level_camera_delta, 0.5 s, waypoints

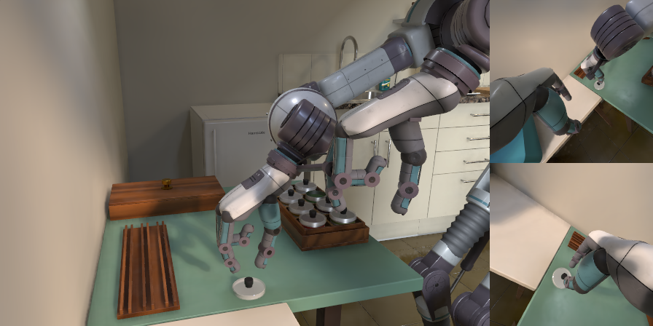R 1 357 624, 0 100 -1, -97 0 -25, 13, tips 21 35 153, 23 81 155, 9 54 92. L 162 192 493, 0 100 0, 99 0 -10, 36, tips 21 -19 153, 21 -97 155, 9 -55 92. Base. Camera 1196, 0 28 96, 100 1 0

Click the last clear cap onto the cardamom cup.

R501515499500500500499t500501500i500500500m500500499 L500500499500500500499t500500500i500500500m500500500 B500500500
